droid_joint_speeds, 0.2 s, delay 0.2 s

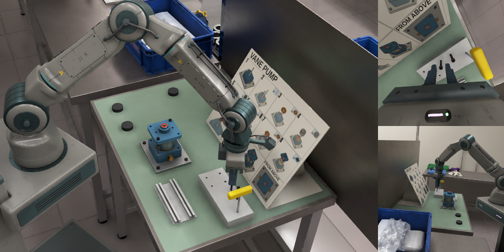R joints 37 47 -34 90 31 53 -25, 349 -488 87, 0 0 -100, -83 -55 0, 22. Torso joints 509. Base. Camera -439 -954 1047, 60 47 -65, 63 -78 1

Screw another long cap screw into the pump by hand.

[0.00, -0.01, -0.01, 0.00, -0.01, 0.02, 0.01, 1.00, 0.000, 0.000, 0.000, 0.00]
